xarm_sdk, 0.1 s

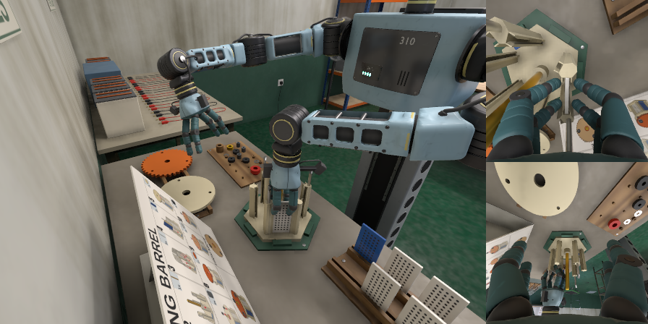R 566 -206 207, -20 37 -91, -87 -49 0, 112, tips 19 -66 131, 19 66 131, -19 66 131, -19 -66 131. L 489 48 114, 1 -1 -100, 50 86 -1, 17, tips 19 17 131, 19 -16 131, -19 -16 131, -19 15 131. Base. Camera 801 396 538, -42 -73 -54, -86 51 -1
right.set_servo_cartesian([565.7, -205.7, 206.8, -179.8, 24.7, -60.4])
right.set_gripper_position(850)
right.move_thumb(18.6, -66.2, 130.9)
right.move_index(18.6, 66.0, 131.2)
right.move_middle(-18.6, 66.3, 131.3)
right.move_ring(-18.6, -65.8, 131.2)
left.set_servo_cartesian([489.2, 47.7, 114.0, -179.6, 0.6, 149.9])
left.set_gripper_position(131)
left.move_thumb(18.5, 17.2, 131.1)
left.move_index(18.6, -16.3, 130.8)
left.move_middle(-18.6, -15.6, 131.4)
left.move_ring(-18.6, 15.5, 131.0)
base.move(0.0, 0.0, 0.0)

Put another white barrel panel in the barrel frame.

right.set_servo_cartesian([565.9, -205.6, 206.8, -179.8, 24.7, -60.4])
right.move_index(18.6, 65.9, 131.3)
right.move_middle(-18.6, 65.7, 131.5)
right.move_ring(-18.6, -65.3, 131.4)
left.set_servo_cartesian([489.2, 47.6, 114.0, -179.6, 0.6, 149.9])
left.set_gripper_position(107)
left.move_thumb(18.5, 15.1, 130.8)
left.move_index(18.6, -15.9, 131.1)
left.move_middle(-18.6, -15.0, 131.5)
left.move_ring(-18.6, 15.8, 131.6)
base.move(-0.1, 0.0, 0.0)
